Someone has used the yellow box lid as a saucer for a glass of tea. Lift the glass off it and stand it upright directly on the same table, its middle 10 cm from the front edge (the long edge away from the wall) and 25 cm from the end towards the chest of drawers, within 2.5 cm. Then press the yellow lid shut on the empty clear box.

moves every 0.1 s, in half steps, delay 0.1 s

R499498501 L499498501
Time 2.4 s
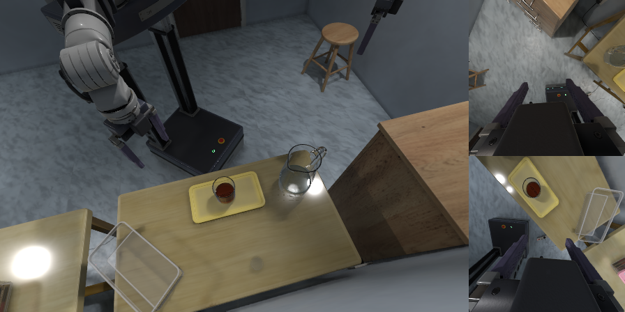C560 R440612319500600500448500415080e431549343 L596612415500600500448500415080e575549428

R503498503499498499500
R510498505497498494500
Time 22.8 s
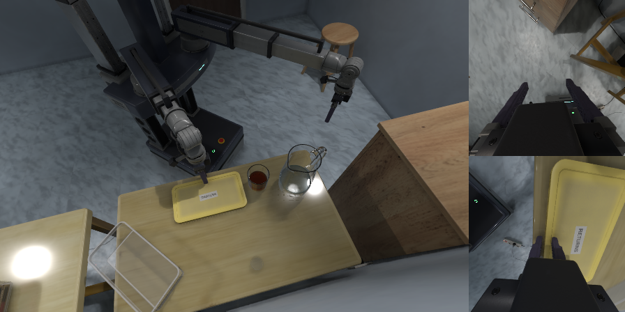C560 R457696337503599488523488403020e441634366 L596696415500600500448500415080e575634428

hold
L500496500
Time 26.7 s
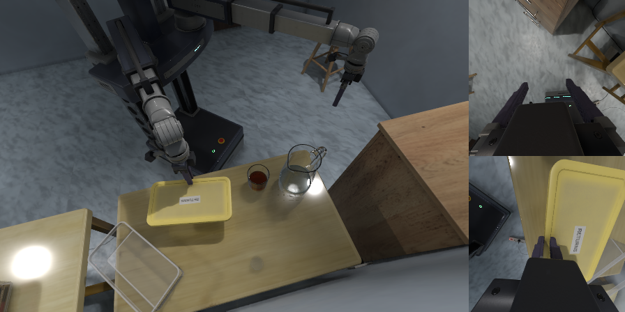C560 R448670323500599489503489401012e437608354 L596671415500600500448500415080e575608428

R456498426500528500500
R456498426499530499500
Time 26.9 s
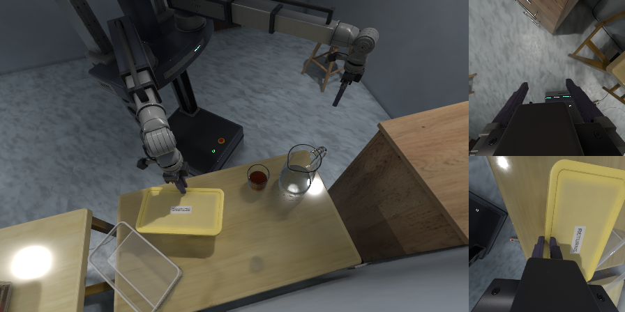C560 R443670315499599489492489401012e435608347 L596671415500600500448500415080e575608428

R456496424497530500500
R454496419499530501500
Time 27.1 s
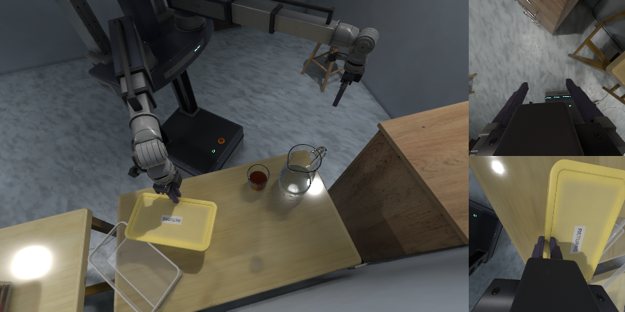C560 R438670307498599489481489403012e431608339 L596671415500600500448500415080e575608428

R454498419499530501500
R454498422500530500500
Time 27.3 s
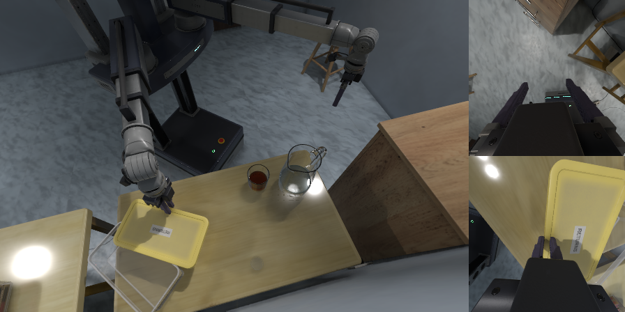C560 R433670298497599489470488405012e429608331 L596671415500600500448500415080e575608428

R457496425500528500500
R458496427499526501500
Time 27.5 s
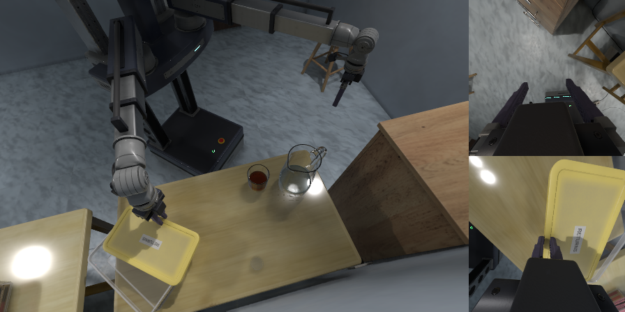C560 R428670289496599490459489409012e426608322 L596671415500600500448500415080e575608428

R464496435499522501500
R470496448499518501500
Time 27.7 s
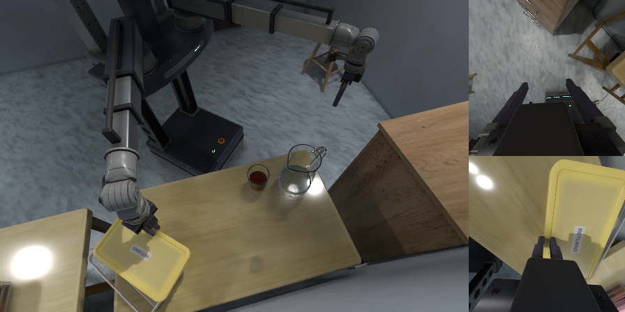C560 R424670281494599490451488413012e423608314 L596671415500600500448500415080e575608428

R478496465500514500500
R488496481500508500500
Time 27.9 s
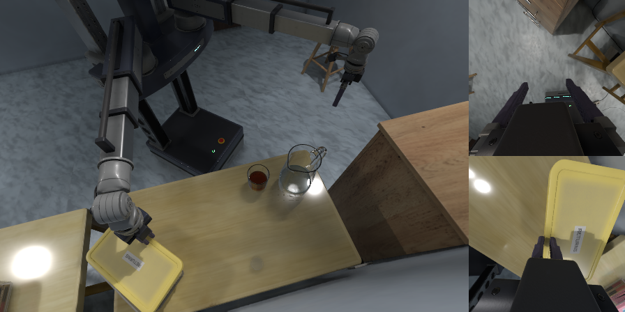C560 R421670276493599490446488417012e421608308 L596671415500600500448500415080e575608428

R495496491
hold
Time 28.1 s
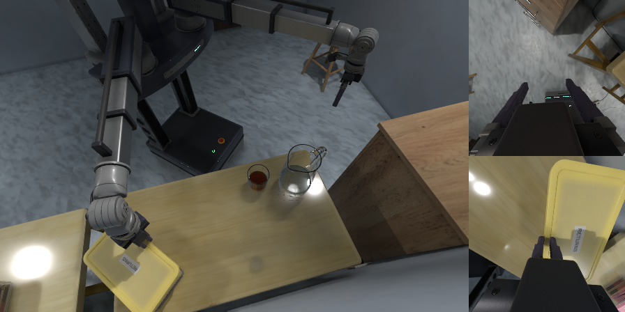C560 R420670274493599491444488418012e420608305 L596671415500600500448500415080e575608428

hold
hold
R500498503
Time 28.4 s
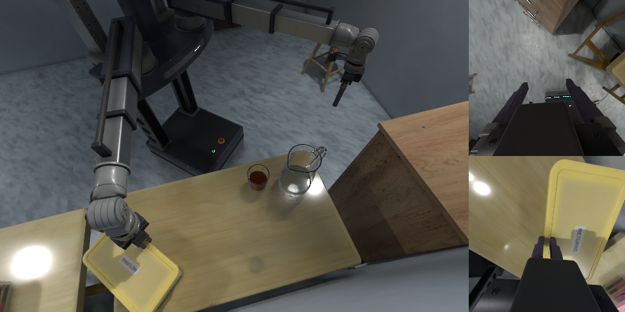C560 R420670274493599491444488418012e420608305 L596671415500600500448500415080e575608428

L499500501
R500502503 L499502501
R500504500 L500504500
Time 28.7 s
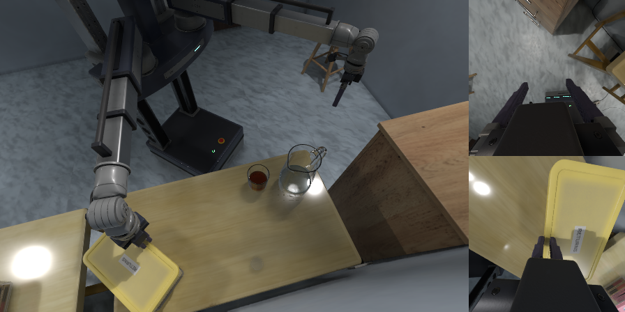C560 R420671274493599491444488418012e420608305 L596671415500600500448500415080e575608428

R500504500 L500506500
R499506501 L501506501
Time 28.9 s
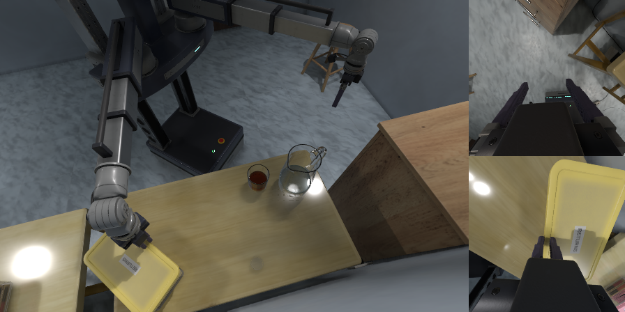C560 R420671274493599491444488418012e420609305 L596672414500600500448500415080e575609428

R500506503 L500506503
R500504503 L500506503
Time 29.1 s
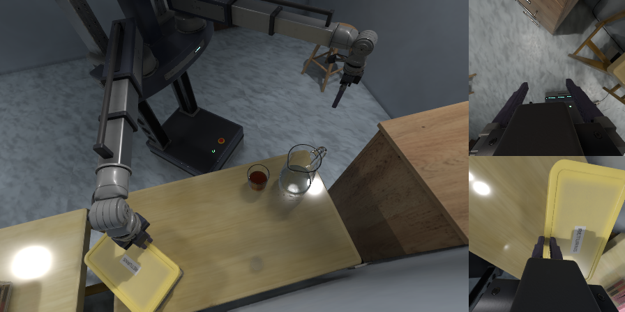C560 R420672274493599491444488418012e420610305 L596673414500600500448500415080e575610428

R501504501 L499504501
R500502500 L500504500
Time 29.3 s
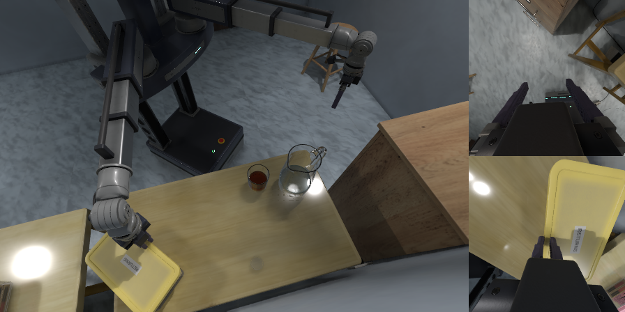C560 R420673274493599491444488418012e420610305 L596673415500600500448500415080e575610428

hold
hold
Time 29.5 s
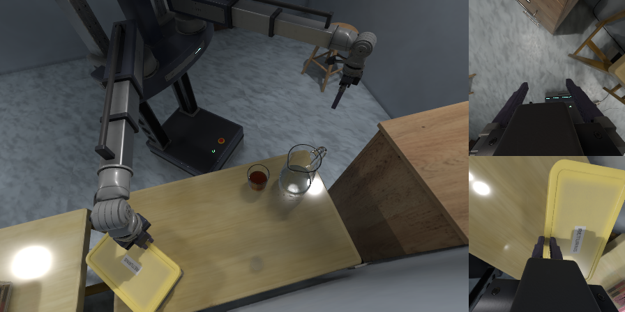C560 R420674274493599491444488418012e420611305 L596674414500600500448500415080e575611428

hold
R500498503500500500510
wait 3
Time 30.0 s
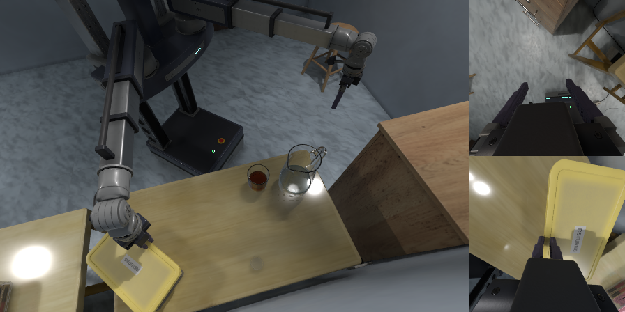C560 R420674274493599491444489418012e420611305 L596674414500600500448500415080e575611428

hold
hold
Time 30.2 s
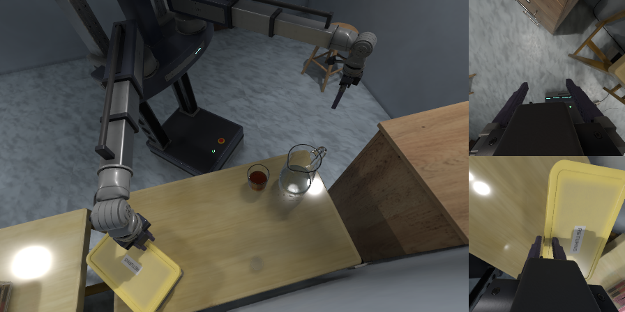C560 R420674274493599491444488418022e420611305 L596674414500600500448500415080e575611428

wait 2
R500496500 L500496503
R500488500e499492501 L500490503e500492500
R499484501e499486501 L500484503e500486500
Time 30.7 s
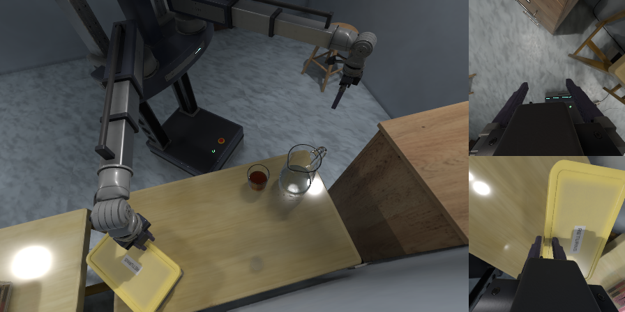C560 R420673274493599491444488418022e420611305 L596674414500600500448500415080e575611428

R500486503e499488501 L500486500e500488500
hold
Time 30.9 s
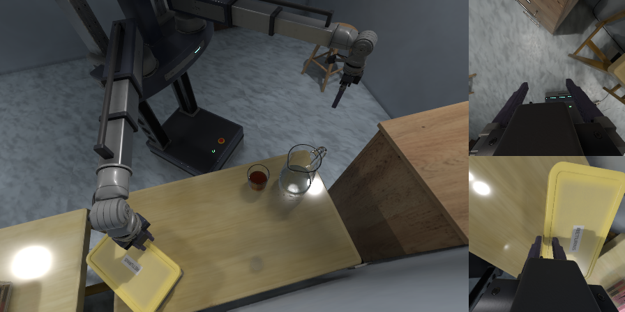C560 R420672274493599491444488418022e420610305 L596672415500600500448500415080e575610428

hold
R500498500
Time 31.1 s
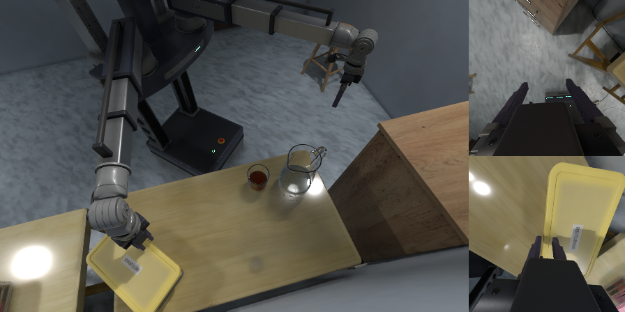C560 R420671274493599491444488418022e420609305 L596672414500600500448500415080e575609428

hold
hold
R495498494501500499500
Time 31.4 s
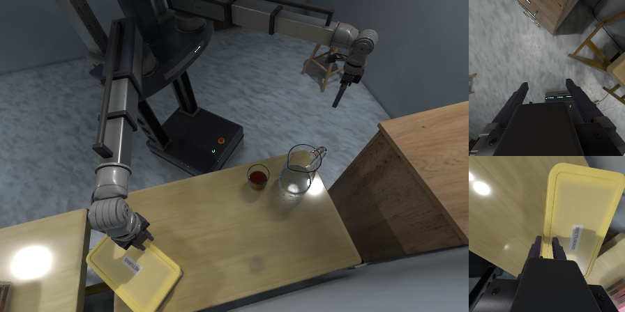C560 R420671274493599491444488418022e420609305 L596672414500600500448500415080e575609428

R485498481503500497500
R471498461506500495500
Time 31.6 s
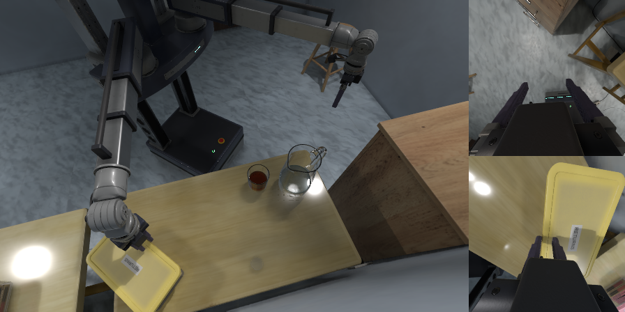C560 R419671273494599491444489418022e419609304 L596672414500600500448500415080e575609428

R461500444512502492500
R461498444512500492500
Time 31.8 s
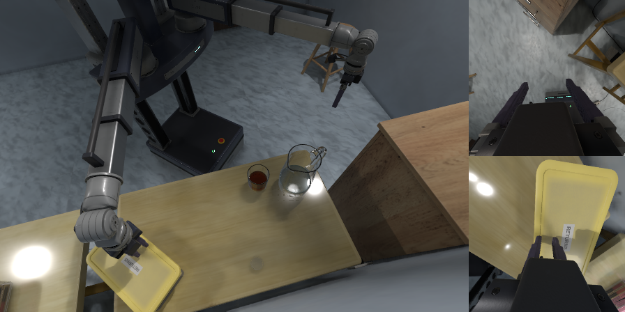C560 R416672268496600494444493418022e416609299 L596672414500600500448500415080e575609428

R469498455509500495500
R481496477504500496500 L500498503
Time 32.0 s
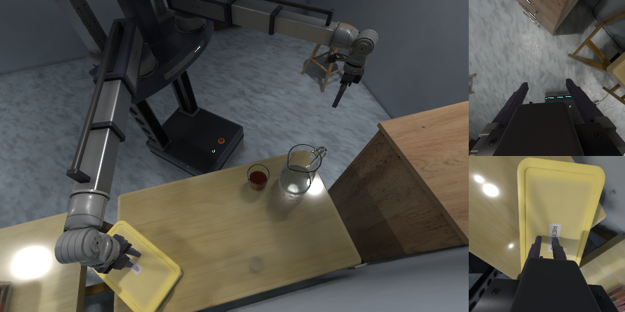C560 R412672262499600499444498417022e411609289 L596672414500600500448500415080e575609428

hold
R499496501
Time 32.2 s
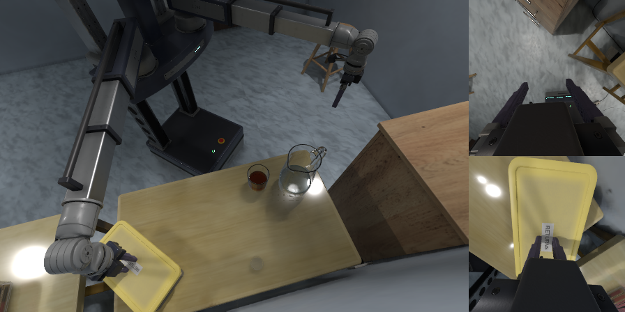C560 R410672260500600500444500417022e408609285 L596672414500600500448500415080e575609428

hold
hold
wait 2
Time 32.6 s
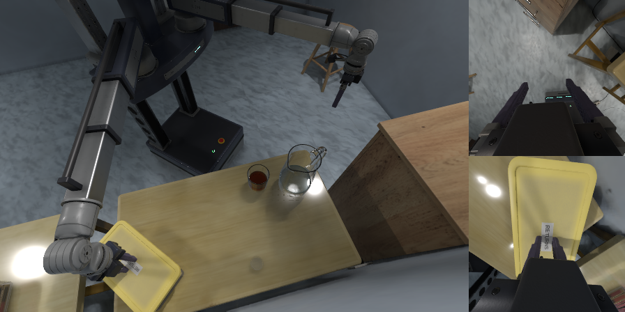C560 R410672260500600500443500417022e408609285 L596672414500600500448500415080e575609428

R501496501
hold
R501496501
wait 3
R500498503
R500500503 L499500501
R501502501 L499504501
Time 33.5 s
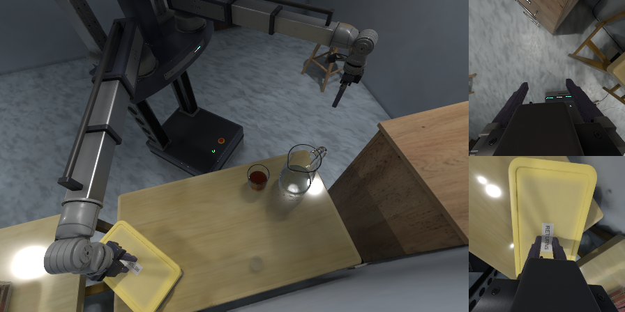C560 R410672260500600500443500417022e408609285 L596672414500600500448500415080e575609428

R500504500 L501506501
R499504501 L501506501
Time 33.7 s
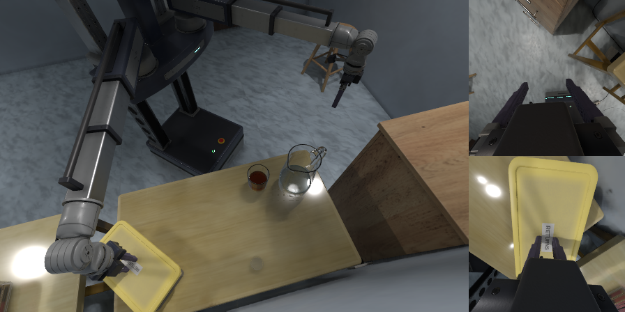C560 R411672260500600500443500417022e408610285 L596672414500600500448500415080e575610428

R499504501 L500506503
R500506503 L499506501
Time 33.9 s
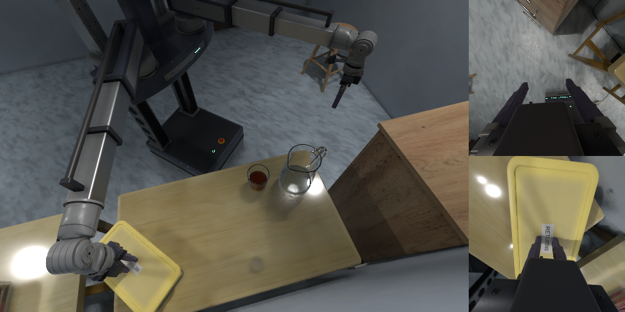C560 R410673260500600500443500417022e408610285 L596673414500600500448500415080e575610428

R501506501 L500508500
R500498500 L500498500
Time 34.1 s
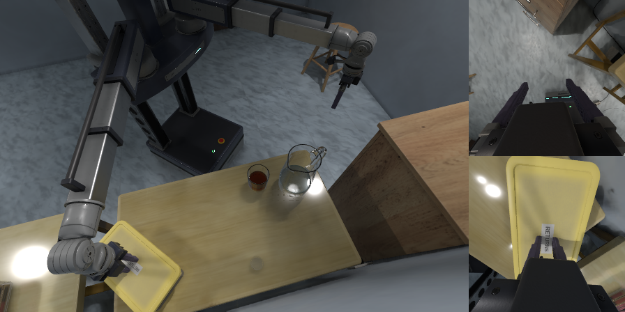C560 R410674260500600500443500417022e408611285 L596674415500600500448500415080e575611428

L500496500
hold
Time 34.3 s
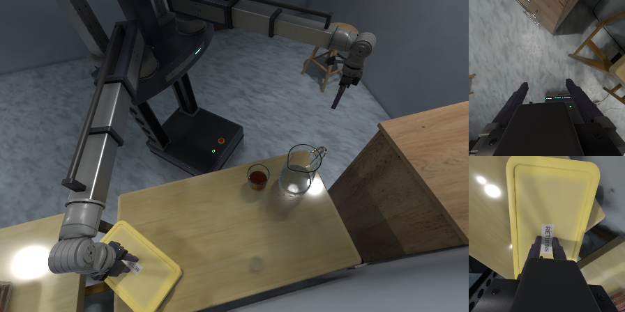C560 R410674260500600500444500417022e408612285 L596674415500600500448500415080e575612428

R500496503
hold
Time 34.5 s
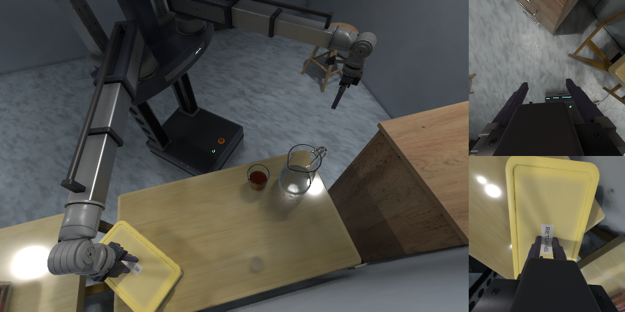C560 R410674260500600500444500417022e408611285 L596674414500600500448500415080e575611428

hold
R500492503 L500494500
R500480503e500484500 L499482501e500484500
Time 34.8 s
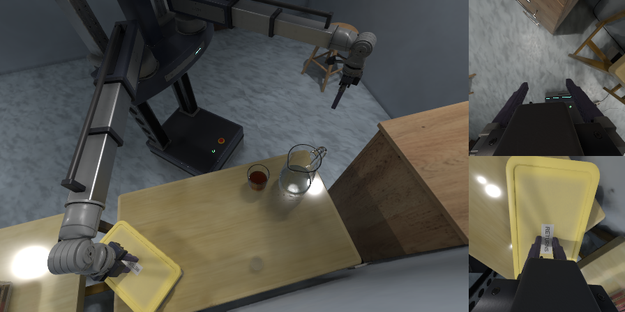C560 R410674260500600500443500417022e408611285 L596674415500600500448500415080e575611428

R499464501e500468500 L500466503e500468500
R500450500e500458500 L500450503e500458500
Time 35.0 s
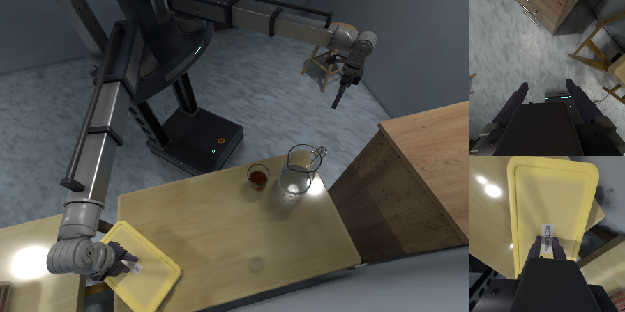C560 R410673260500600500443500417022e408610285 L596673414500600500448500415080e575610428

R501440501e500456500 L501440501e500456500
R501438501e500456500 L500438500e500456500
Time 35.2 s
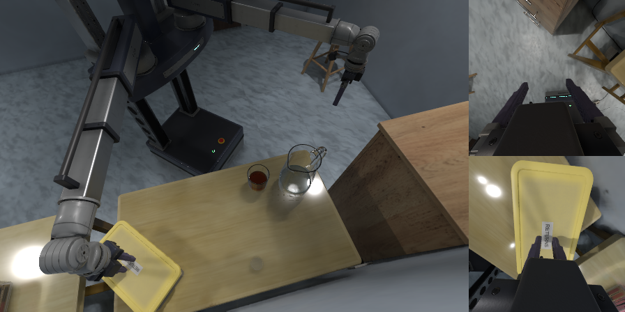C560 R410668260500600500443500417022e408605285 L596668415500600500448500415080e575605428

R500440503e500456500 L499442501e500456500
R499440501e500456500 L500440503e500456500
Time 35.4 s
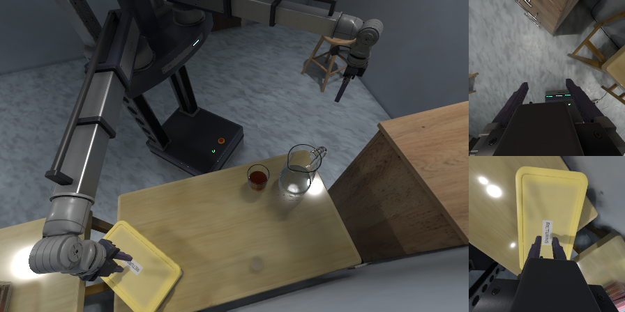C560 R410663260500600500443500418022e408600285 L596663414500600500448500415080e575600428

R499440501e500456500 L500442503e500456500
R499442501e500456500 L501444501e500456500
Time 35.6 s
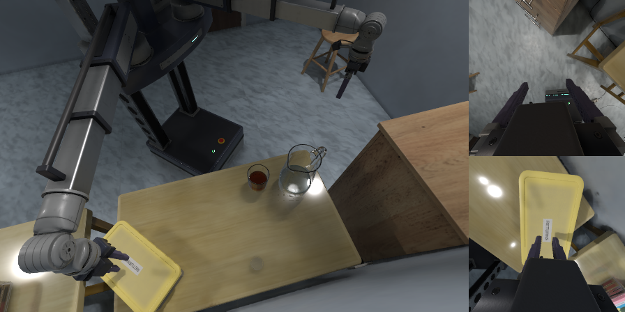C560 R410658260500600500443500417022e408595285 L596658414500600500448500415080e575595428

R500450503e500456500 L500452500e500456500
R501466501e500468500 L499466501e500468500
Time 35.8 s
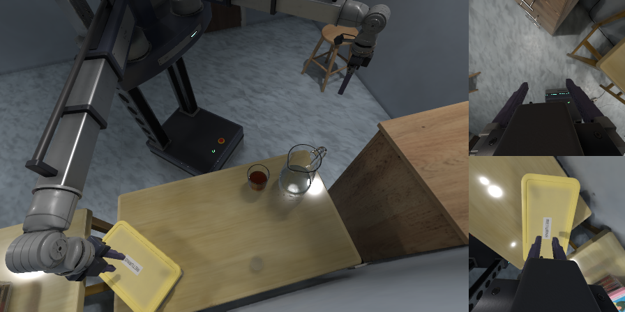C560 R410653260500600500443500417022e408590285 L596653414500600500448500415080e575590428

L500486503
hold
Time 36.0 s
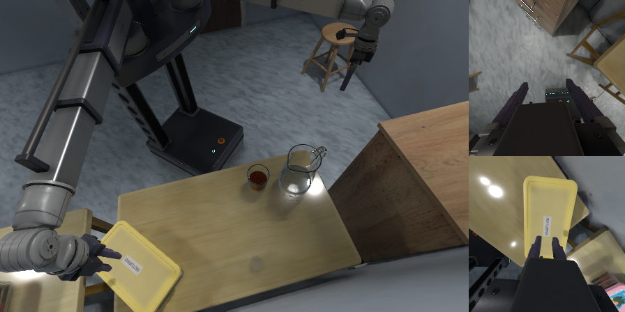C560 R410649260500600500443500417022e408586285 L596649414500600500448500415080e575586428

hold
hold
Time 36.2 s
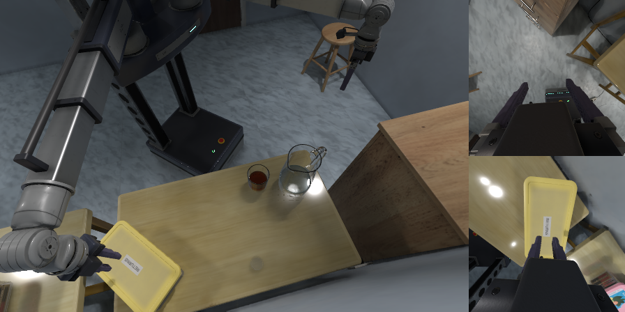C560 R410649260500600500443500418022e408586285 L596649415500600500448500415080e575586428

hold
R500498503500500500540
R500498503500500500540
R499498501500500500540
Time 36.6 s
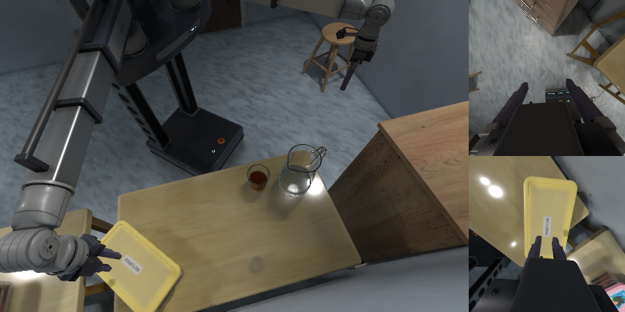C560 R410649260500600500443500417022e408586285 L596649415500600500448500415080e575586428

R499498501500500500540
R500498503500500500540
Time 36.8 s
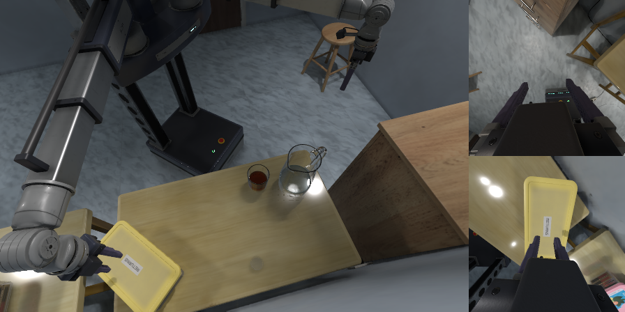C560 R410649260500600500443500417033e408586285 L596649415500600500448500415080e575586428

R501498501500500500538
hold
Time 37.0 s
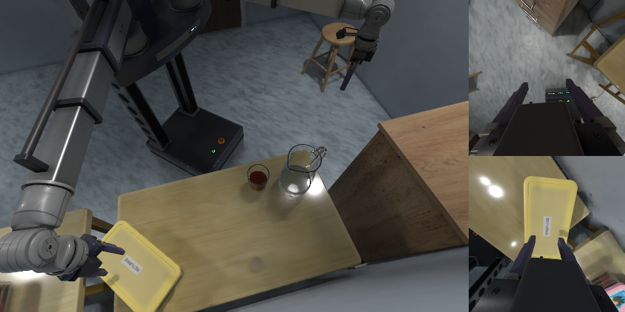C560 R410649260500600500443500417051e408586285 L596649415500600500448500415080e575586428

hold
hold
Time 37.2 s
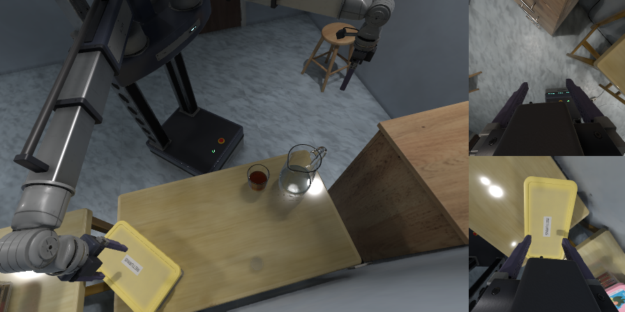C560 R410649260500600500443500417069e408586285 L596649415500600500448500415080e575586428

hold
hold
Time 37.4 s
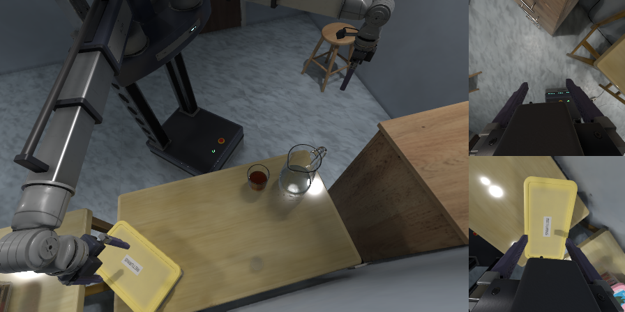C560 R410649260500600500443500417080e408586285 L596649415500600500448500415080e575586428

hold
hold
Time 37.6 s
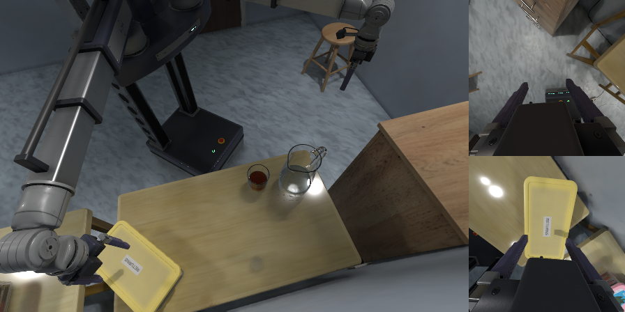C560 R410649260500600500443500417080e408586285 L596649415500600500448500415080e575586428

hold
hold
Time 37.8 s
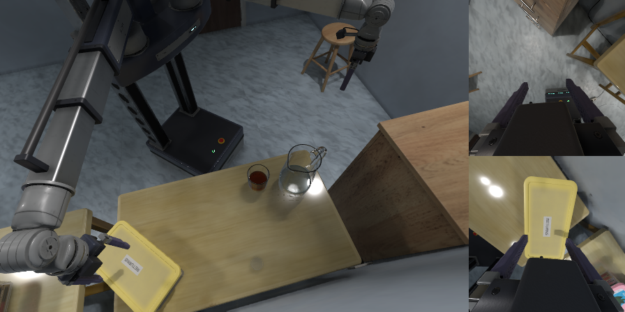C560 R410649260500600500444500417080e408586285 L596649415500600500448500415080e575586428

hold
hold
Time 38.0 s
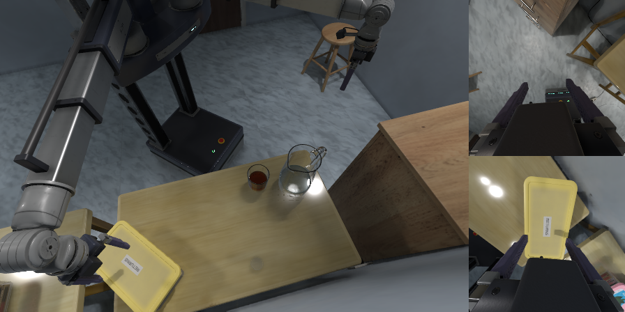C560 R410649260500600500444500417080e408586285 L596649415500600500448500415080e575586428

done
